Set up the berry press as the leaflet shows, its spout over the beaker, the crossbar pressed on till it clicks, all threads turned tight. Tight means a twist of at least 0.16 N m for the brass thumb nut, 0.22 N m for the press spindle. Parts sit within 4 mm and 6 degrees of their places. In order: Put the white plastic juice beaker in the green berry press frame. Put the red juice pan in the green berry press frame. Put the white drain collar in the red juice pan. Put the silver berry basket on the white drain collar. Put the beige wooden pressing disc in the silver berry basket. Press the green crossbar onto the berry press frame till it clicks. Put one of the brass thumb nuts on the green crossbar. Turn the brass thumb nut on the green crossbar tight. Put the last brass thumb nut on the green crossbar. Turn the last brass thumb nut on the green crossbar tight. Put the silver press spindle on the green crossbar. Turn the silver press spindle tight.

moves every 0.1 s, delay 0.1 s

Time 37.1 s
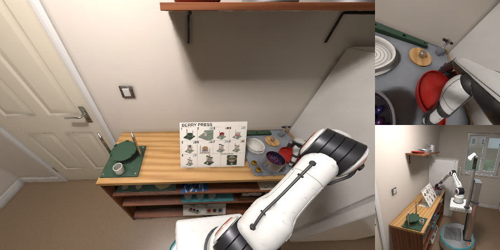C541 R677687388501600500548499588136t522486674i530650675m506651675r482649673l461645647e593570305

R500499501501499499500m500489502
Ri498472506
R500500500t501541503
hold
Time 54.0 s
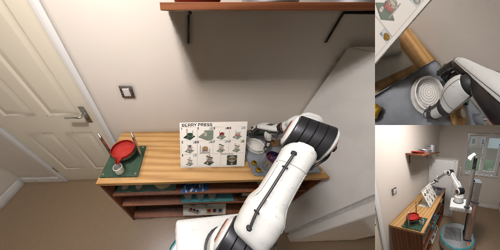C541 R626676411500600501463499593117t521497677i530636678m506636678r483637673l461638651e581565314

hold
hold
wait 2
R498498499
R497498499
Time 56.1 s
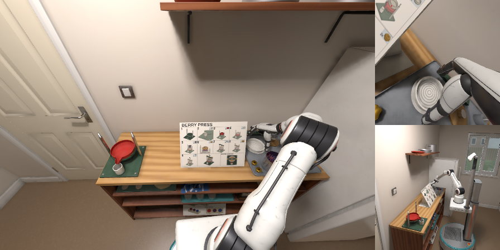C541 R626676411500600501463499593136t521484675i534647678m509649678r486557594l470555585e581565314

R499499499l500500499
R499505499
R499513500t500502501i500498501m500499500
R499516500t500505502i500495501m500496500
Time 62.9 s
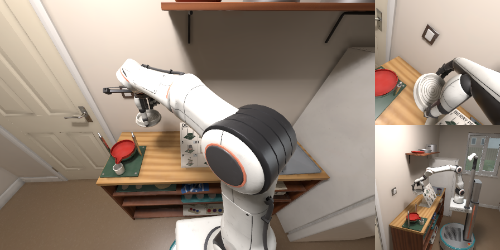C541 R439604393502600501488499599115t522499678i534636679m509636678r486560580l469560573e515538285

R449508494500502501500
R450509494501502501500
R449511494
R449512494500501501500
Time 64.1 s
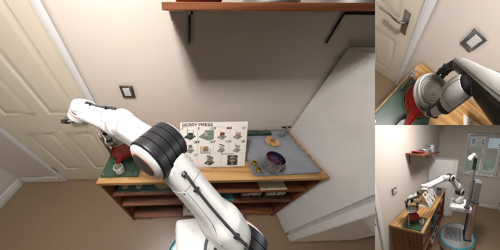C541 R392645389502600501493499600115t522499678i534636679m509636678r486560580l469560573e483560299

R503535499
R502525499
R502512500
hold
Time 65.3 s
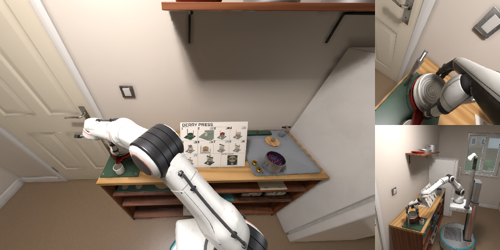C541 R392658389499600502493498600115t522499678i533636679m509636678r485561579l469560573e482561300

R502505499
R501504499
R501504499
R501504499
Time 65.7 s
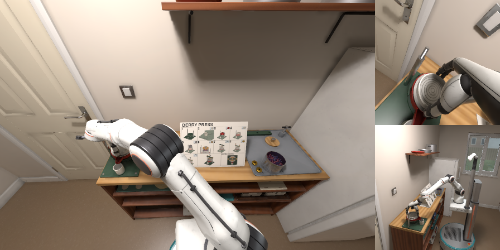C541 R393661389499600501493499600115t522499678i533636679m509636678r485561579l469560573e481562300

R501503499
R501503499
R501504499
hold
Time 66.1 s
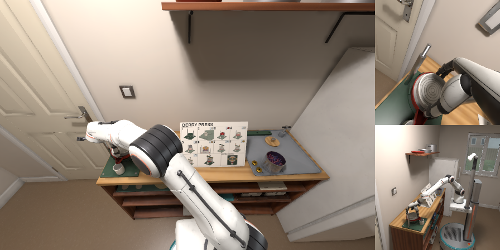C541 R393663389499600501493499600115t522499678i533636679m509636678r485561579l469560573e481562301

hold
R501499499
hold
R502499499
R503500499
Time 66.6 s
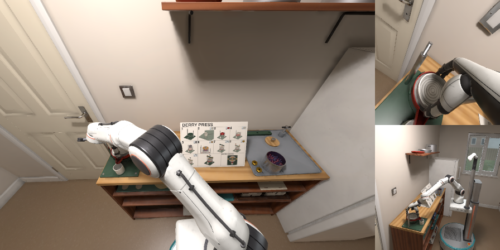C541 R393664389499600502493498600115t522499678i533636679m509636678r485561579l469560573e481562301

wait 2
R502499499t500539500i499482502m500479499
Rt500516501i499492501m500491500
Rt500499500i500501500m500501500
Rt500499500
Rt500499500i500502500m500502500
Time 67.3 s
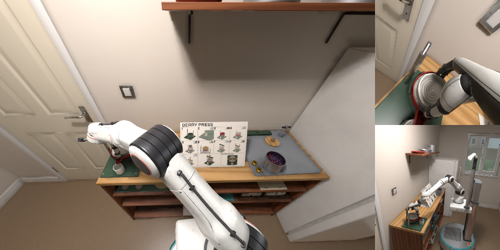C541 R393664389499600502493498600120t522496678i534638679m509637678r485561579l469560573e481562301

Rt500499500i500502500m500503500
Rt500497500i500504500m500506500r500500501l500500501
Rt500493499i500505499m500511500r500499502l500500504
R501499500i500505499m500512500r500497509l501497507
Rt500496499m500512500r500498506l502495506
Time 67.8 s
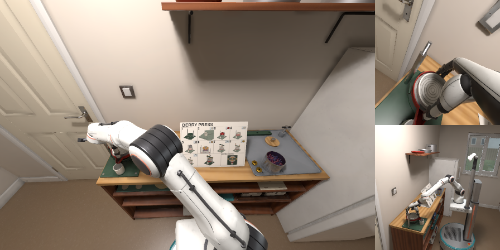C541 R393664388499600502493498600130t522490677i534644678m509639678r485559583l468559576e481562301

Ri500501500m500513500r501496506l501497506
Rt499498500m500513499r501498505l501498504
R502498502t499502500i500497500m500505499r500500507l501500504
R502491502t500504501i500499500m500501499r500501504
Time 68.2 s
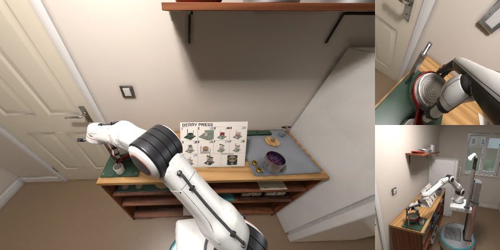C541 R393663389499600502493498600134t521489676i534643678m509646678r486556593l470555584e481562300

R502481501t500513503i500497501m500493500r499501500l500501499
R503467499t500521504i499493503m500487501r500500496l501501497
R506458498t500496499i500498500m500501500r500500501l500500501
R515453498t500495499i500500499m500502500r500500502l500500501
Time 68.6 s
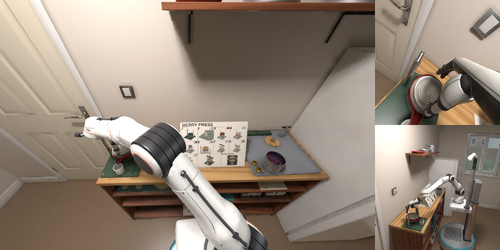C541 R394651389499600502493498600112t521504680i533638680m509635678r486557591l470556582e485558298

R526455498t500487497i500504498m500507499l500500502
R537463497499498500500i500502499r500500501
R545471496499497500500m500502500l501500501
R549477496500497499500
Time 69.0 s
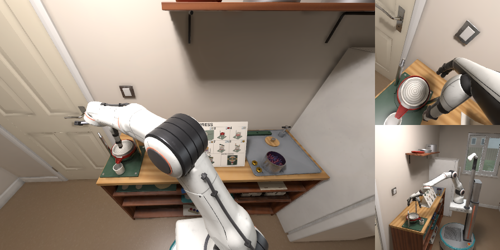C541 R409635388498600501491498600129t521491677i533642678m509642678r486557594l470556584e498546292

R551479496500496499500
R551481495499496499500
R553482496499496499500
R553483496500495499500
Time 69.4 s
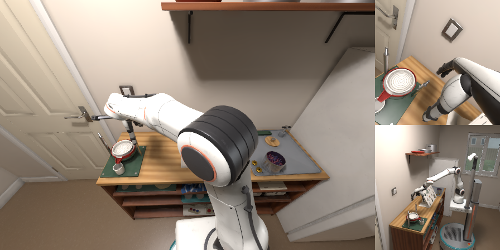C541 R431627386498600502484498599130t521491677i533642678m509642678r486557594l470556585e515538283

R553485495500495499500
R553487494499496499500
R554489495499496499500
R553491495499496499500
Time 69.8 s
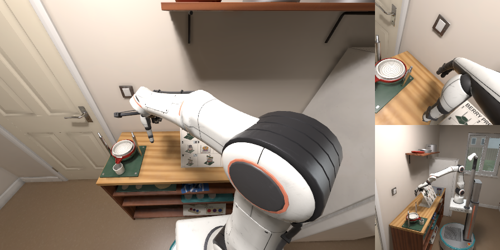C541 R457621384498600502476498597130t521491677i533642678m509642678r486557594l470556585e529533272

R554492494499496499500
R555494494500495499500
R555495494500495499500
R554497494499496499500
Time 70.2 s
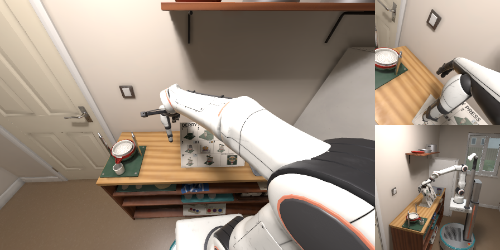C541 R480618381498600502469498595130t521491677i533642678m509642678r486557594l470556585e537533259

R554498494499496499500
R555500494499496499500
R555501494499496499500
R554503494499495499500
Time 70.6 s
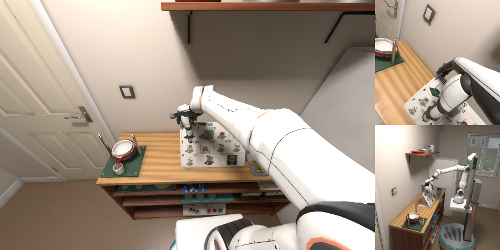C541 R501618379498600502463498593130t521491677i533642678m509642678r486557594l470556585e537534250

R553504494499495499500
R554505494499496498500
R555506494499496498500
R554508495499495499500
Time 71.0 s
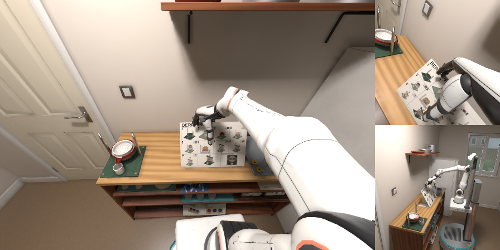C541 R528621376498600502455497590130t521491677i533642678m509642678r486557594l470556585e533534248

R554509496499495499500
R554509496499495499500
R554511496499496498500
R553512496498496498500
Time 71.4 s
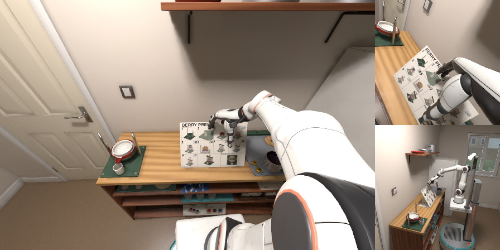C541 R548624375498600503450497586130t521491677i533642678m509642678r486557594l470556585e532533256

R553513496498495499500
R553514497499495499500
R553514497499495499500
R551515497498495499500
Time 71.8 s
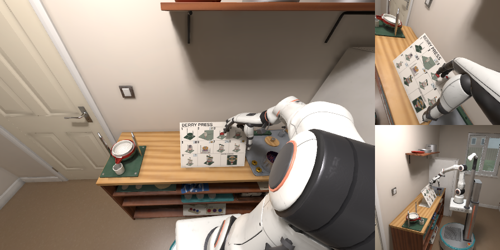C541 R574630373498600503443497582130t521491677i533642678m509642678r486557594l470556585e538533268

R552516497498496498500
R552517498499496498500
R551517498499495499500
R551517497499495499500
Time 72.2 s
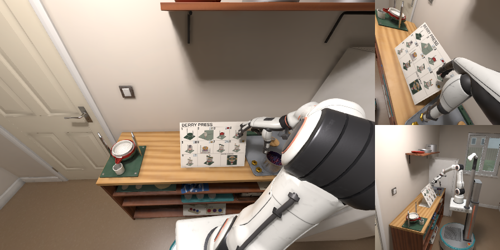C541 R594637373499600502437498578130t521491677i533642678m509642678r486557594l470556585e552536281

R551516497499496499500
R551516498
R551517498500498499500
R551517497
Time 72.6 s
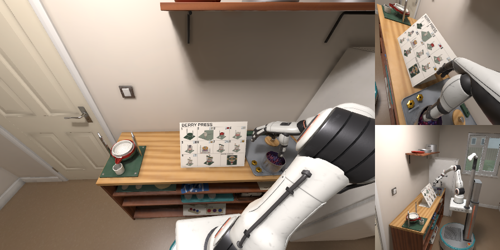C541 R617644372498600502434498575130t521491677i533642678m509642678r486557594l470556585e568544290

R548517498
R538523498
R528529498
R514527499
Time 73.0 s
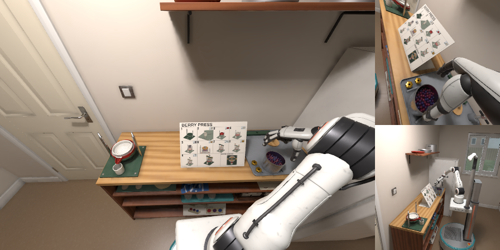C541 R635654371498600502433498574130t521491677i533642678m509642678r486557594l470556585e582554295

R503521500
R498511500
hold
R499498500500500499500
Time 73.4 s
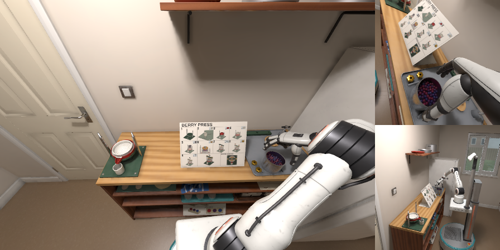C541 R636661371499600501433498575130t521491677i533642678m509642678r486557594l470556585e584556296

hold
R499500499
R497506499
R495513498
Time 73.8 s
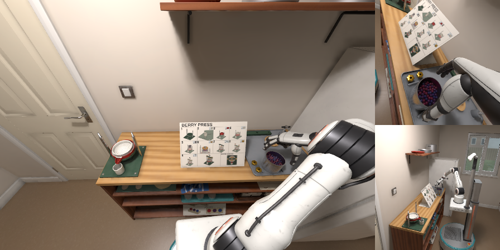C541 R636662371499600501433499575130t521491677i533642678m509642678r486557594l470556585e584556296

R495518498
R497519499501500499500t500503500i500497500m500497500
R499516500t500505500i500495500m500495500
R499512499i500495500
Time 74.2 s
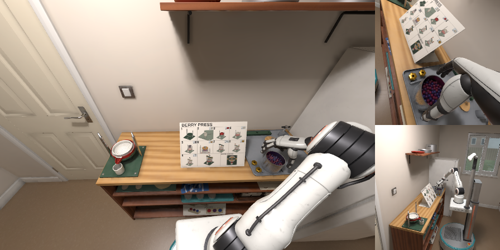C541 R635670371500600502433499575124t521494677i533639678m509639678r486557594l470556585e585557297

R499506499t500504500i500496500m500496500
Rt500508501i500496501m500496500r500501499l500500499
Rt500501500i500499500m500499500r500501500l500499500
Rt500506501i500496500m500497500r500500499l500500499
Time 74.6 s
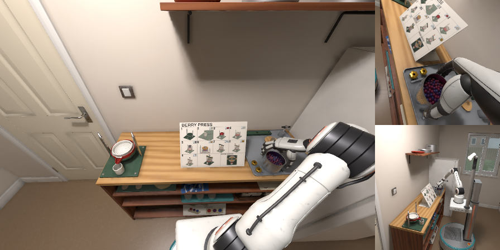C541 R635672371500600502433499575113t521500677i533634678m509635678r486557593l470555584e586558298

Rt501519501i500490501m500490500r500500497l500501497
Rt500502499i500498500m500495500r500500501l501500500
Rt500494499i500502500m500495500
Rt500508500i500495500m500494499r500500501l500500501
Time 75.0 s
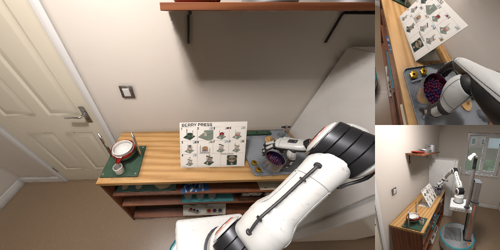C541 R635672370500600502433498575107t521501677i533631679m509629678r486557593l470555584e586558298

Rt501530500i499485500m500485498r500500496l500501497
Rt502549497i499476500m500477497l501500496
Rr500500496l501501496
Rt503548495i498476499m500475496r500500496l501501496
